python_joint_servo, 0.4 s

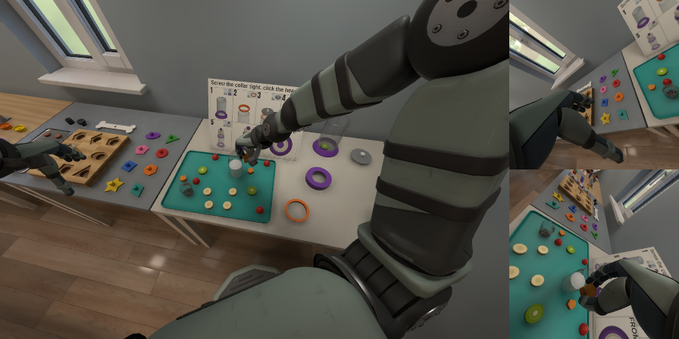R joints 156 7 9 125 -5 1 -23, 474 -122 173, -1 1 -100, 89 46 0, 20, tips 13 23 104, 20 56 106, 5 56 105, -9 35 50. L joints 161 54 47 117 69 -11 -31, 462 280 299, 0 -1 -100, -100 0 0, 81, tips 13 10 103, 18 -89 104, 3 -89 105, -11 -90 102. Torso joints 668. Base. Head -20 54. Camera 122 -24 611, 55 -20 -81, -34 -94 0
right.servo_j([2.729, 0.121, 0.155, 2.174, -0.092, 0.020, -0.402])
right.gripper.move(0.020)
right.move_thumb(0.013, 0.023, 0.104)
right.move_index(0.020, 0.056, 0.106)
right.move_middle(0.005, 0.056, 0.105)
right.move_ring(-0.009, 0.035, 0.050)
left.servo_j([2.819, 0.939, 0.826, 2.049, 1.197, -0.195, -0.550])
left.gripper.move(0.081)
left.move_thumb(0.013, 0.010, 0.103)
left.move_index(0.018, -0.089, 0.104)
left.move_middle(0.003, -0.089, 0.105)
left.move_ring(-0.011, -0.090, 0.102)
torso.move(0.668)
base.move(0.000, 0.000, 0.000)
head.move(-0.350, 0.943)

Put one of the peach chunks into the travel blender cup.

right.servo_j([2.903, 0.319, -0.125, 2.179, -0.111, -0.156, -0.621])
right.gripper.move(0.006)
right.move_thumb(0.012, 0.027, 0.103)
right.move_index(0.019, 0.053, 0.105)
right.move_middle(0.005, 0.054, 0.105)
left.servo_j([2.817, 0.939, 0.826, 2.047, 1.197, -0.194, -0.551])
